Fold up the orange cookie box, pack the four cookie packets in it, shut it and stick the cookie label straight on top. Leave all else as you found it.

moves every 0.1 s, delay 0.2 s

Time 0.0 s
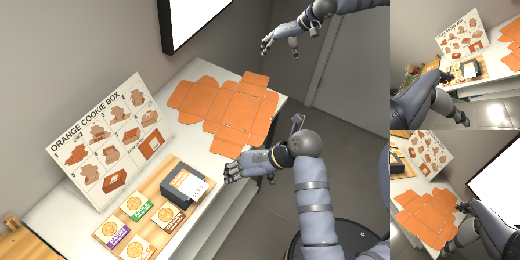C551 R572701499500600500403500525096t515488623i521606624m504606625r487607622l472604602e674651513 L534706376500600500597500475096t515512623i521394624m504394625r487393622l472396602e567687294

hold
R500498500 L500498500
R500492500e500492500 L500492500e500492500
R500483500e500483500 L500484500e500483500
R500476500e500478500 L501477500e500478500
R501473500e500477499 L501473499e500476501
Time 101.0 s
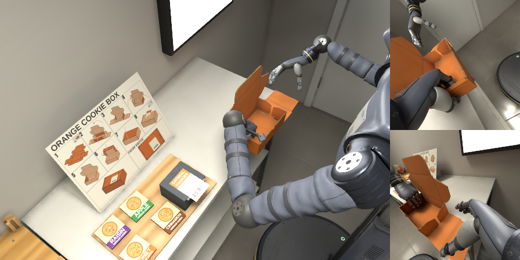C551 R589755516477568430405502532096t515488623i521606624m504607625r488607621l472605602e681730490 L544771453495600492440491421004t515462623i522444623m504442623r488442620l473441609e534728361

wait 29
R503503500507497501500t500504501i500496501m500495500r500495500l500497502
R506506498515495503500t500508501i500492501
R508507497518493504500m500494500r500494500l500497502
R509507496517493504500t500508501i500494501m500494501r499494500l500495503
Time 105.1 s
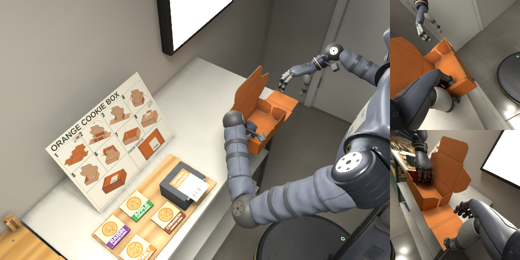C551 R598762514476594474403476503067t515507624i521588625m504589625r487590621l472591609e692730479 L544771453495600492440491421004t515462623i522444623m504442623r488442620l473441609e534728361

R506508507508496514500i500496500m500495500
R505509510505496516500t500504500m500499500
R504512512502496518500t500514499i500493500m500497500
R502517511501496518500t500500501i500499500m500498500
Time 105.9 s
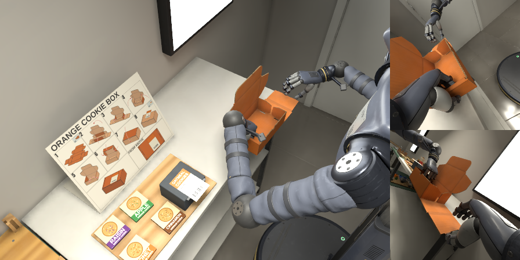C551 R599776519440579485422439488053t515513624i521581625m504582625r488583621l473584609e684740466 L544771453495600492440491421004t515462623i522444623m504442623r488442620l473441609e534728361

R484491494t500499500
R492484499500500499500t500501500r500496500l500497500
R494476502500499496500t500508500i500497500m500498500r500493500l500494500
R492469502501498493500t501514499i500493500m500497500
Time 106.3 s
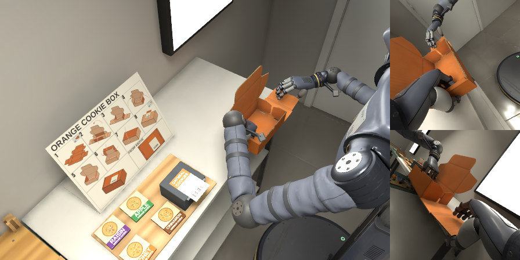C551 R592774516440578485422438487055t515512624i521581625m504582625r488582621l473584609e681741465 L544771453495600492440491421004t515462623i522444623m504442623r488442620l473441609e534728361

R488466498503496489500t501517498i500491499m500496499
R486468492503493487500t500496500i500501500m500499500r500503500l500503500
R485470487503489488500t499490501
R486473483503486489500i500504501m500500501r500502500l500501500
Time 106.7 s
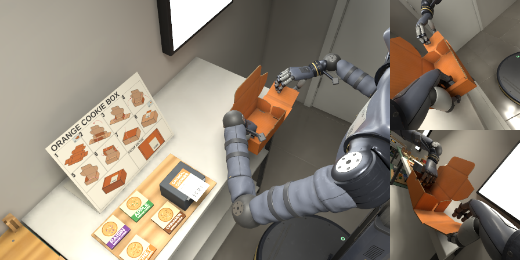C551 R589762515451586485416449482036t516525623i521574625m504578625r488576621l473579609e685738471 L544771453495600492440491421004t516462623i522443623m504442623r488442620l473441609e534728361

R489477480504485491500t500494501m500499500
R490480478504484492500t501499500m499500500r500497500l500497500
R488482477502483495500t501511499i500496499m500498499r500494500l500495500
R485484478500482498500t502522497i500491499m500496499
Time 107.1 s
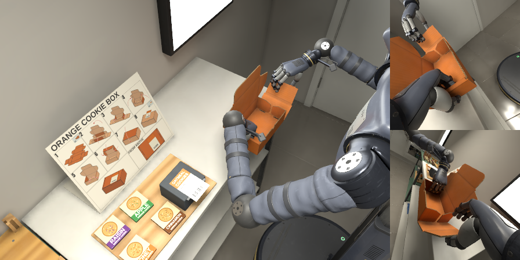C551 R584750506470594482416465459052t514511625i521578626m504578625r488579621l473580609e683730488 L544771453495600493440491421004t515462623i522443623m504442623r488442620l473441609e534728361

R483487479498482502500t503531493i500486497m500493498
R482489479497482504500t502525493m500494499
R481491480494483506500t499490502i500504501m500499501r500501500
R481494481492486508500t498484505i500506502m500499502r500498500l500498500
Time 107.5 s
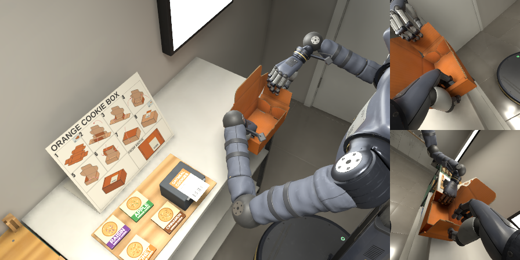C551 R579745497475593475428465441021t516534621i521567624m504573624r488573621l473576609e676729495 L544771453495600493440491421004t516462623i522443623m504442623r488442620l473441609e534728361

R483499483490490510500t498483505
R486504485487493511500i500497500m500497500r500497500l500495500
R489510488486496511500t500504500i500499500m500500499r500495500l500495500
R492513492487499510500t500509498i500498499m500499499
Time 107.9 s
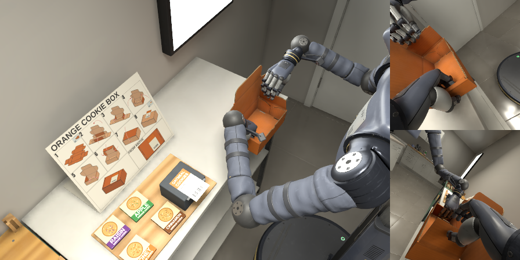C551 R571742488470586459445449434034t515522624i521571625m504572625r488572621l473574609e665732495 L544771453495600493440491421004t516462623i522443623m504442623r488442620l473441609e534728361

R503505506494500505500t500507499i500499500r500498500l500499500
R515496522501500499500t500499500i500503501m500502501r500504500l499504500
R522493532504500496500t500491501i500506501m500504501r500507500l499507500
R523495535505500496500l500506500
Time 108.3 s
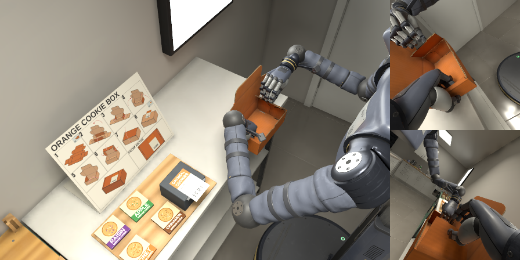C551 R572744489463577448452436439027t515528624i521569625m504571625r488569621l473571609e663735491 L544771453495600493440491421004t516462622i522443623m504442623r488442620l473441609e534728361

R523499537505500496500t500489500i500506500m500505500r500507500l500507500
R524503539505500496500t500494500i500502500m500502500r500503500l500503500
R525505539505500496500t500494500i500506500m500506500r500506500l500505500
R525507538505500496500t500498500i500503500m500503500r500503500
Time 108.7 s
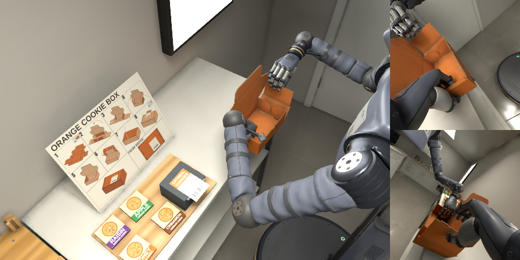C551 R581743502467582453449442436044t515517624i521576626m504576625r488576621l473579609e667731496 L544771453495600493440491421004t516462622i522443623m504442623r488442620l473441609e534728361

R525510538505499496500t500495500i500507500m500507500r500507500l501504500
R524513534504499496500
R515509521t500496500l500502500
R504503508501500499500l500502500
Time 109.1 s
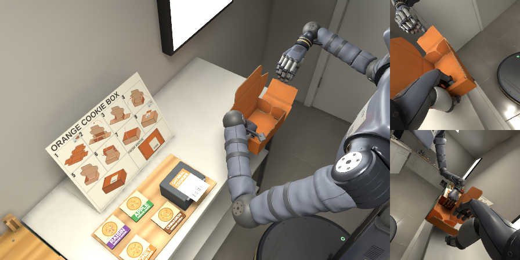C551 R592746519471586459447450432055t515512624i521582626m504582625r487582621l473583609e670724502 L544771453495600493440491421004t516462623i522443623m504442623r488442620l473441609e534728361

R499501501l499502500
Rl499502500
R499503500t500503500i500498500m500498500r500498500l500499500
R500515501499500502500t500509500i500496500
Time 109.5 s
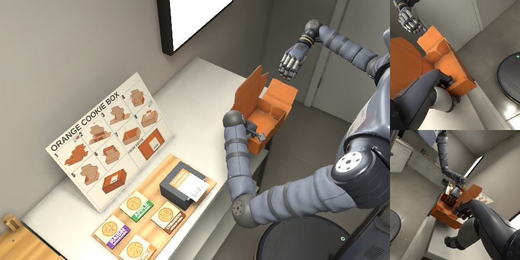C551 R595748522473587460446451431060t515509624i521584626m504584625r487584621l473586609e670723504 L544771453495600493440491421004t516462622i522443623m504442623r488442620l473441609e534728361

R500527500497501505500t500503500i500497500m500497500r500497500l500498500
R494524492496501505500t500506500i500497500
R487513484496500505500t500498500i500499500l500499500
R483505479495500504500i501500500
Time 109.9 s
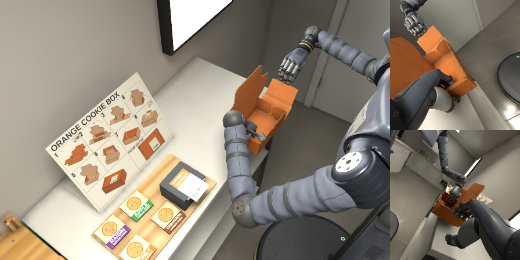C551 R595755522468585458448447433051t515515624i521581626m504581625r487582621l473584609e670725502 L544771453495600493440491421004t516462623i522443623m504442623r488442620l473441609e534728361

R482504477495500503500t500498500i500501500m500499500l500499500
R481504477495500503500
R482503478495500504500t500501500i500499500r500499500
R483503478495500504500i500499500m500499500
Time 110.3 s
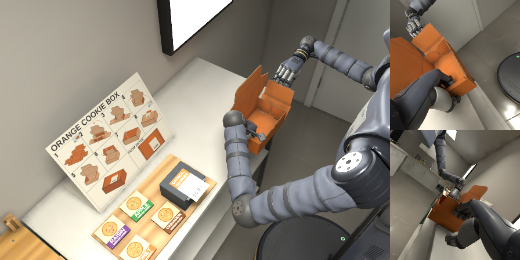C551 R588757512463580452451440437052t515514624i521580626m504580625r487581621l473583609e667730497 L544771453495600493440491421004t516462623i522443623m504442623r488442620l473441609e534728361

R483504478495500504500r500498500l500499500
R483505478496500503500i500499500e495508490
R484506478r500498500l500498500
R487506479504500497500t500507499i500496499m500498499
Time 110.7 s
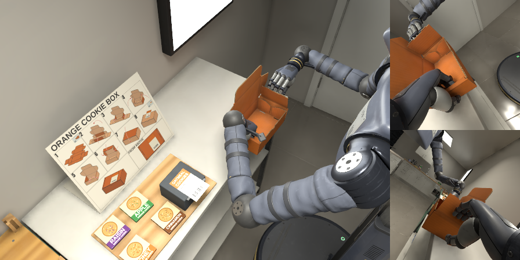C551 R580758502459574446455432442050t515514624i521579626m504579625r488580621l473582609e664735492 L544771453495600493440491421004t516462623i522443623m504442623r488442620l473441609e534728361

R489506479509500493500t501516498i500494499m500496499r500498500l500497500
R490505484513500490500t502525495i500489498m500493499
R492504490515500488500t502521495i500489498m500493499r500498500
R494504495515500488500t499490502i500505502m500501501
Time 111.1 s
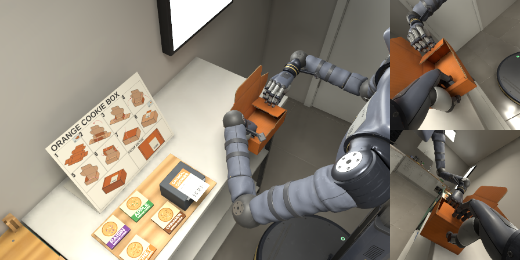C551 R575760494463580452452440437036t515524623i521573624m504576624r488578621l473580609e664737489 L544771453495600493440491421004t515462623i522443623m504442623r488442620l473441609e534728361

R494506494515500489500t499487502m500503501r500498500l500499500
R494508493515500489500t499486502i500508502
R495509496515500488500t500494501m500499501r500498500l500497500
R497511499515500488500t500501500i500499500
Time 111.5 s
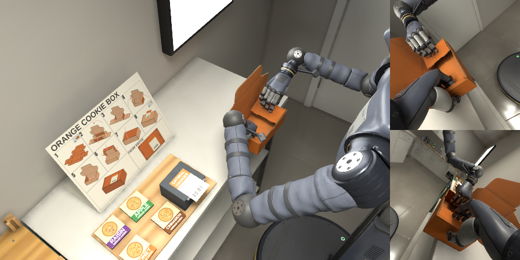C551 R574762491479594472443465426041t515519624i521575626m504575625r488576621l473579609e665734493 L544771453495600493440491421004t515462622i522443623m504442623r488442620l473441609e534728361

R499515500515500489500t500506500i500495500m500501501r500496500l500496500
R499515500512500491500t500507499i500495499m500499500r500495500l499495500
R499513501509500493500t500508499i500495499
R500510502507500495500t501508499i500494499m500496499r500496500l500496500
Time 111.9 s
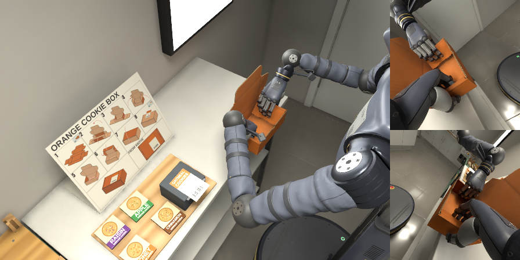C551 R573767491495600493440491421041t515519625i521575626m504576626r488573621l473575609e663732496 L544771453495600493440491421004t515461622i522443623m504442623r487442620l473441609e534728361

R501508502504500497500r500497500l500497500
R501505503t500505499i500496499m500497499r500496500l500497500
R501504503499500500500t500506499i500496500m500497500l500497500
R502502504497500502500t500507499i500495500m500497500r500499500
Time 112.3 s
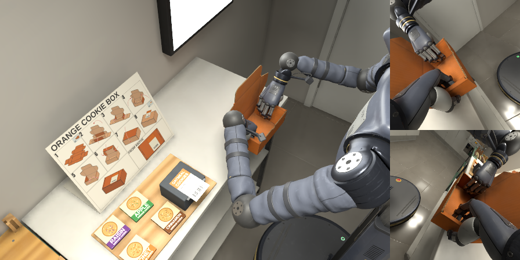C551 R574771492501600502439502420030t515526624i521569625m504572625r488568621l472570609e661732497 L544771453495600493440491421004t515462622i522443623m504442623r487442620l473441609e534728361

R502501504496500503500t500507499m500497500r500499500
R502501504496500503500t500508498i500493498m500496499r500498500l500498500
R502501504496500503500t501509498i500491498m500495499r500497499l500497500
R502500504496501503500t501509498i500490497r500496499
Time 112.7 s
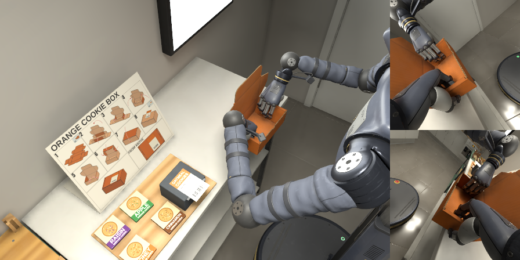C551 R575771492498600497439497420024t515530623i521569626m504569625r488568622l473568609e663732497 L544771453495600493440491421004t515461622i522443623m504442623r487442620l473441609e534728361

R502500505495501503500t501510497i500490497r500496499
R502500505494500505500t501511497i499489497m500495499l500499500 Lt503475488i498513495m500504498r500502500
R501499504493500506500t501512497i499488497l500499500
R501499504491500507500t501512497m500494499r501495499
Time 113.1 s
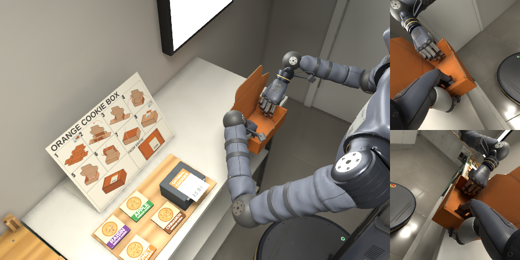C551 R575771493493599491439488421021t515532623i521567625m504568625r487567622l473565609e664732496 L544771453495600493440491421004t515461622i522443623m504442623r487441620l473441609e534728361

R501499504490500507500t501514496i500487497m501494498l500498500 Lr501503499
R501500504490500508500t501515495i500486496m501493498r501495498l500499500
R501499504490501508500t501517495i499485496r500494498l500498500
R500499503493501505500
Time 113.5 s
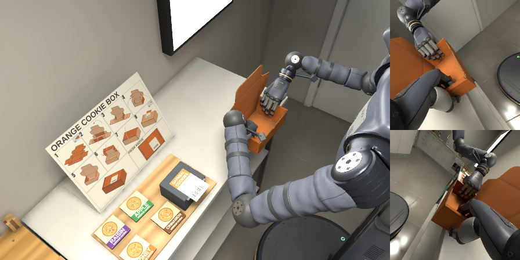C551 R576771494484596478442473423019t515532623i521566626m504567625r488566622l472565609e666733494 L545771453495600493440491421004t515461622i520442623m504441623r488441621l473441609e534728361

Rt501518494i499486496m500494498r500496499l501497499
Rt502519493i500487496m500494498r500496499l501496499
Rt502520492i500487495
Rt502521492m500495498r500496499
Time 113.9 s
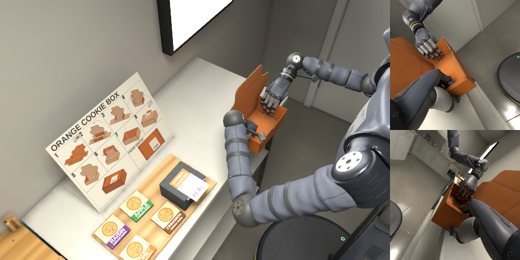C551 R576771494478593471443464426012t515535623i521561625m504562624r488563621l473565609e666734493 L545771453495600493440491421004t515461622i520443623m504442623r488442621l473441609e534728361

Rt502522491i499487495
R499500499t502523491m500495499
Rt502524490i499487495r501497499
Rt503525490m500496499r501497499
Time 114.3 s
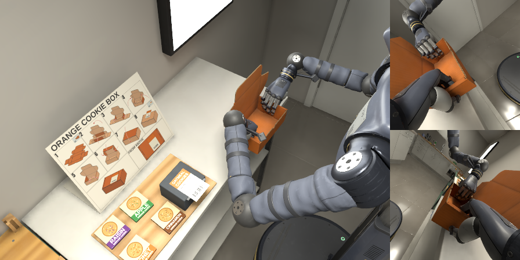C551 R576771495478593471443464426007t515536622i521558624m504559624r487561620l473564609e666734493 L545771453495600493440491421004t515461622i520443623m504442623r488442621l473441609e534728361

Rt503526488i499487495m500496498l501497500
Rt503526488m500496498r500499500
hold
R497499498503500498500l501496499
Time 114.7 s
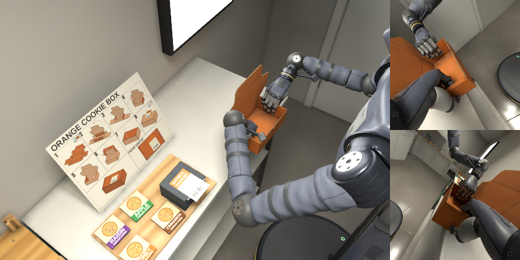C551 R576771495478593471443464426005t515537623i520557624m504558624r488560620l473564609e666734493 L545771453495600493440491421004t515461622i520443623m504442623r488442621l473441609e534728361

R497499497507500495500r500498500 Lt504476489r500503499
R496499496510500493500t503526489
R496500495510501492500l500498500
R496501495510501492500r500497499
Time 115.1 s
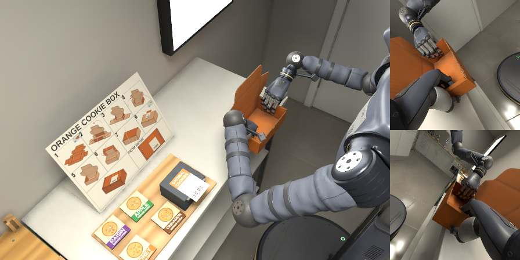C551 R576771494483596478442473423005t515538622i520557624m504558623r488559621l473562609e666733494 L544771453495600493440491421004t515461622i520443623m504442622r488442621l473441609e534728361

R496502496510500492500
R496503496509500493500t504526488
R496503496509500493500m500497499
R496505496509500493500
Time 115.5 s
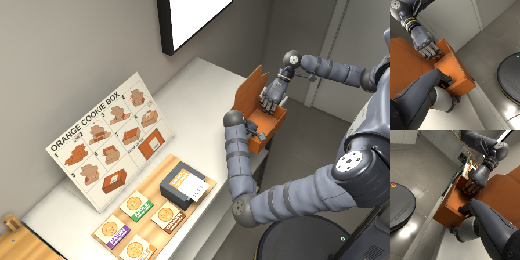C551 R576771494495600493440492421004t515537623i520556624m504557623r488558620l473560609e665731497 L544771453495600493440491421004t515461622i520443623m504442622r488442621l473441609e534728361

R496506496509500492500
R497506496507500494500t503527487
Ri500489496m500498500
hold
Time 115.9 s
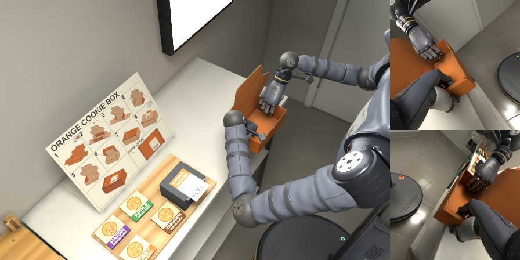C551 R575772494505600508439509421004t515537623i520555623m504557623r488557620l473560609e661730499 L544771453495600493440491421004t515461622i520443623m504442622r488442621l473441609e534728361

hold
R496503501495500503500t503526488i501491497 L498504500503499496500t504477489i500513495m500503499
R494500504491499506500 L496501502507499494500t504478491m500502500
R488500507493499505500t503525489i500491497m500499499 L491501507506499495500t503479491i500512496
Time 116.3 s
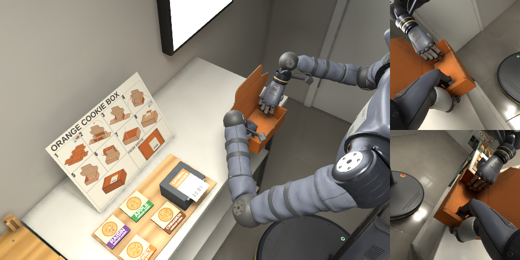C551 R575772494505600508439509421004t515537623i520555623m504557623r488557620l473560609e661730499 L545771453495600493440492421004t515461622i520443623m504442622r488442621l473441609e534728361

R482501510497499502500t502524489i499492497 L485501513
R479501512499498500500t502523490r500498499 L483502515500498500500
R479501513500498500500 L483502515t502479491i500510496
R480501512500498500500m500498500 L483502515500498500500
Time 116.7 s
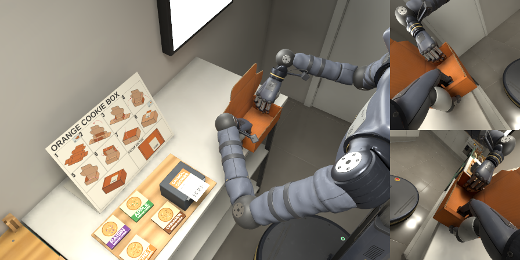C551 R570771498500600500440500420005t515537623i521556624m504558624r488558620l473560609e658730499 L540771456501600500441500420004t515462623i521443624m504442623r488442621l473441609e534729361

R481501511t502522490 L484502514t502480491
R487501506 L490502509t502480492
R494501501t501517493i500494498m500499499 L496502504t502483493i499508497m500501500r500502499
Rt500506498i500498499r500499500 Lt501486495i499506497m501500500r500501500
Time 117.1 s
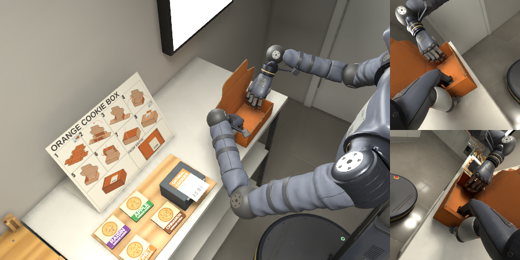C551 R563771504500600500442500419005t515537623i521556624m504558624r488558620l473560609e648729501 L533771461502600499442500418004t516462623i522443624m504442623r488442621l473441609e533726367

Rt500499500i500501500m500501500r500501500l500501500 L501502501500499501500t501490497i499504498m500499500
R499501499t500498500i500502500m500503500r500502500l500502500 Lt500497499i500502500m500500499r500501500
Ri500503500r500503500l500503500 L500502501t500501500i501500500m499500500r500499500l500499500
Rm500501500r500501500 Lt500501500i501499500m500499500l500498500
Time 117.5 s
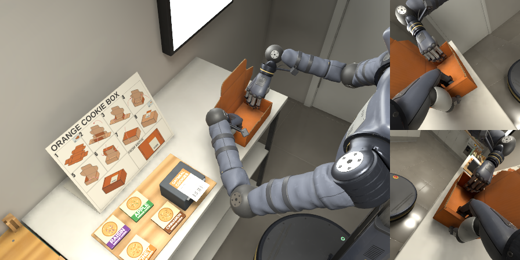C551 R562771503500600500442500419008t515534624i521557624m504558624r488558620l473560609e647729502 L533771462501600500443500418006t516463623i521443623m504441623r488442621l473441609e533726368

R500499500t500498499i500503500m500503500r500503500l500504500 L500500500i500499500
R500488500 L500489500t500501499i500498500m500497500r500498500l500497500
R500475500t500494500i500504501m500505501r500505500l500505500 L500477500t500503499i500495500m500496500r500495500l500496500
R500469500t500494501i500505501m500505501r500506501l500505500 L499470500t500509500i500492501m500494501r500492500l500491500
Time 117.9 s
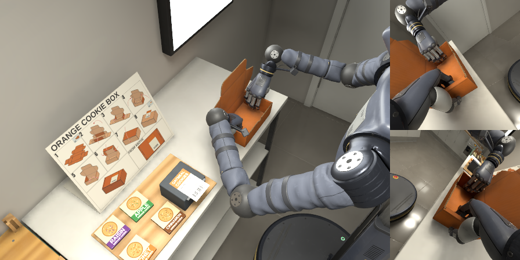C551 R562771503500600499442500419013t515532623i521560624m504561624r488561620l473564609e647729501 L533771462501600499443500418009t515465623i522441624m504440623r488441621l473439609e533726367

R501468501t500493501i500507501m500506501r500507501l500506500e497495505 L499468499t500508501i499492501r500493500
R502464503t500493501i500509501m500507501r500508501l500507500 L498463498t500510501i499491501m500492501r500491500l500490500
R502462504 L497462497t500507501m500493501
R502475503m500504500 L498475497
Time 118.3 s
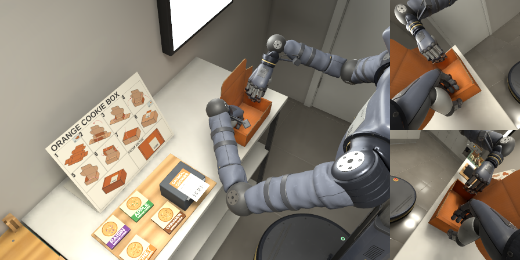C551 R562755504500600500442500419029t515524624i521568625m504569625r488569621l473572609e646726505 L532755462501600500443500418026t515474623i521432625m504433624r488432621l473429609e529722368

L499491498
hold
R500500500 Lr500499501
hold
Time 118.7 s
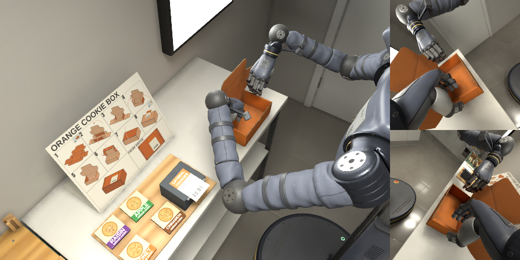C551 R563749505500600500442500419035t514522624i521572626m504572625r488572621l473575609e646724507 L532749461501600499443500418035t515478624i521428625m504428625r488428621l473425609e527719368

hold
R501500499 L501500500
R501499499 L501500499
R501499499 L501500499
hold
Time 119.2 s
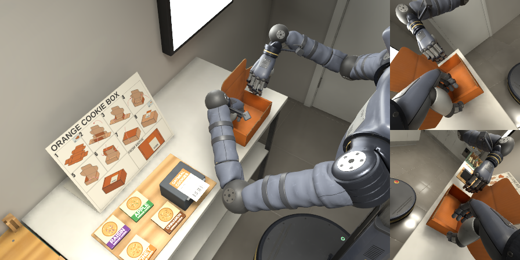C551 R563749505500600500442500419036t514522624i521572626m504573625r488572621l473575609e646724507 L532749461501600499443500418035t515479624i521428625m504428625r488427622l473425609e527720368

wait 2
Rt500499500i500502500m500499500
Rt500493501i499509501m500491495r500496499l500499500
Rt500481502i497521502m501476479r501480488l502487497
Rt500472500i495528499m502474464r502468466l506469482
Rt501474497i496524496m503482459r502473455l506466464
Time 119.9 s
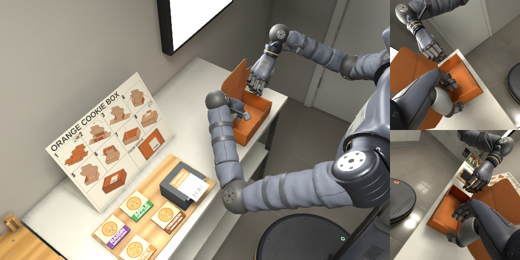C551 R563748504500600500442500419037t514520624i521575626m504570624r488572621l473575609e646724507 L532749461501600499443500418035t515479624i521428625m504428625r488427622l473425609e527720367

Rt501484497i497513496m502494471r501489459l503478459
Rm500498488r501498480l501494470
Rm500500495l500501486
Rr500500498
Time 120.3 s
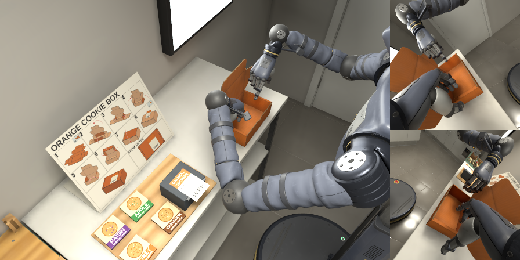C551 R563748504500600500442500419069t515490624i516604624m506544580r490539576l478538575e646724507 L532749461501600499443500418035t515479624i521428625m504428625r488427622l473425609e527720367

Rr500501497l500501498
Rm500500499
Rl501500499
hold
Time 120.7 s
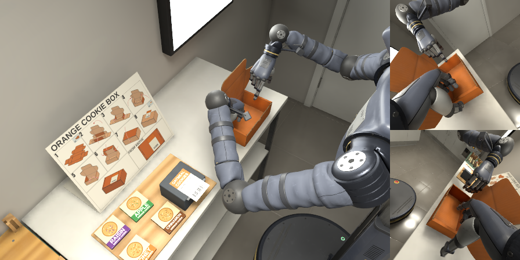C551 R563748504500600500442500419071t515488623i515605624m506544575r490540567l478539560e646724507 L532749461501600499443500418035t515479624i521428625m504428625r488427622l473425609e527720367

Li500499500
Lt500506502i499492502m500507497r500504498l500501500
Lt499517502i497480502m501521482r501518489l501511498
Lt500527500i495474500m501526466r502532469l505528486
Lt500527497i495475496m502520458r502528452l506536463
Lm501508472r502515459l504524455
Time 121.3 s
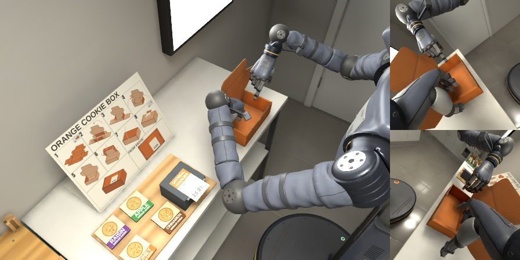C551 R563748504500600500442500419071t515488623i515605624m506544574r490540566l479539560e646724507 L532749461501600499443500418042t515485626i520419627m504437620r488433619l473428609e527720367

Lm501502487r501502476l501508468
Lm500501494l500500488
Li500496499m500500495r500499497l501500498
Ll501500498
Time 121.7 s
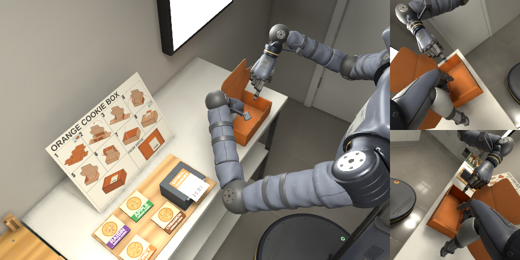C551 R563748504500600500442500419071t515488623i515605624m506544574r490540566l479539560e646724507 L532749461501600499443500418069t515511623i515398625m506456579r490461568l479462563e527720367

hold
Lr500500499
Ll500499499
hold
